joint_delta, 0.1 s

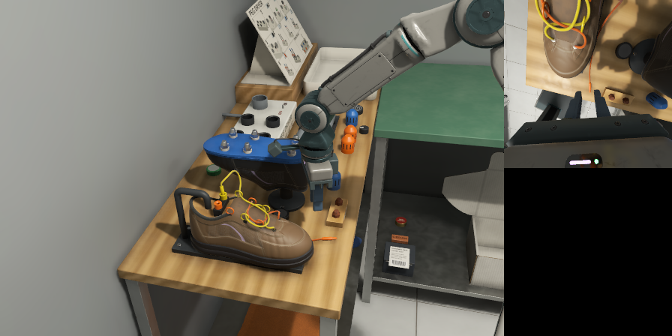R joints 17 35 19 101 -15 47 -29, 576 -27 125, -1 -1 -100, 62 -78 0, 23. Torso joints 561. Camera 184 746 786, 49 -68 -55, -83 -55 -6

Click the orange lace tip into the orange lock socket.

R496530481532486438515500
